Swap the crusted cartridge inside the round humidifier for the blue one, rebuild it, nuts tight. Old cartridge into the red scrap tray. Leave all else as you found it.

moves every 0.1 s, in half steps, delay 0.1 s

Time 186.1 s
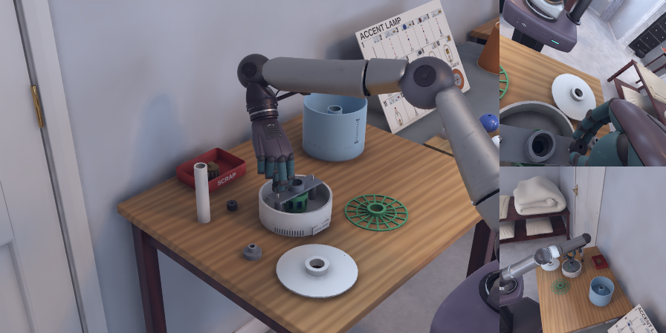C531 R512687548497600498532499405015t515530624i524559625m507561625r490543556l478541551e582628541

R503508499
R502508501
R502510501
R502508501
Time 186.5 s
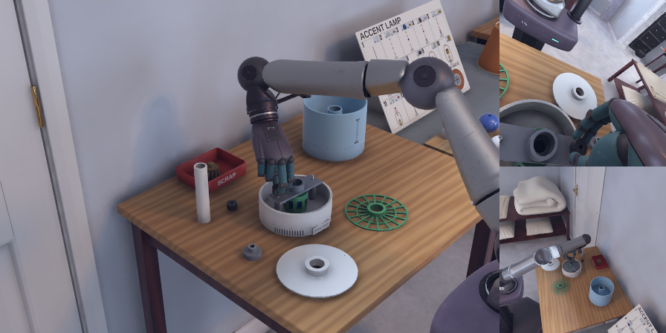C531 R512689548497600498531499405015t515530624i524559625m507561625r490543556l478541551e582629541

hold
hold
hold
R503500499498546499500
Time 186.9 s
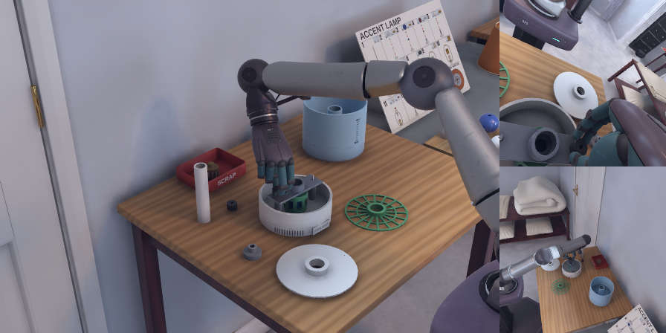C531 R512689548497600498532499405015t515530624i524559625m507562625r490543556l478541551e582629541

R501500496498592499500
R501498496496632499500
R501498496494648498500
R500498496494654498500
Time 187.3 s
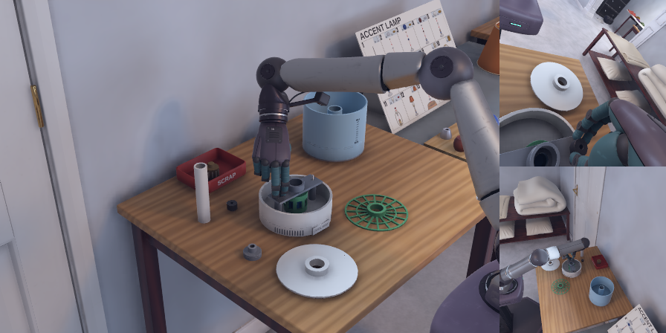C531 R512689547498600499476499403015t515530624i524559624m507562625r490543556l478541551e594620540

R500498496494656498500
R500498496494656498500
R499500497496654500500
R499500497496652499500i499494498m499487495
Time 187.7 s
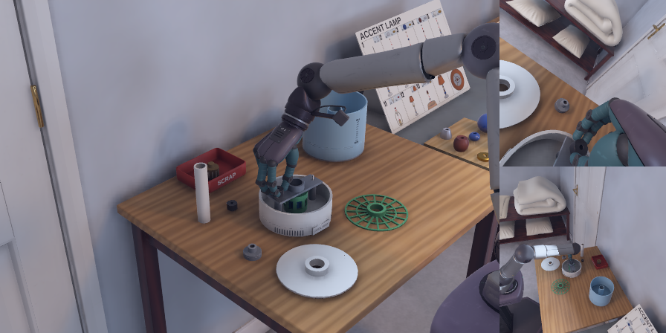C531 R511689547499600498412498453015t514530624i524558624m507561625r490543556l478541551e606605525

R498500499498648499500
R500500500498632499500
R500500500499612502500
R500500500499594502500
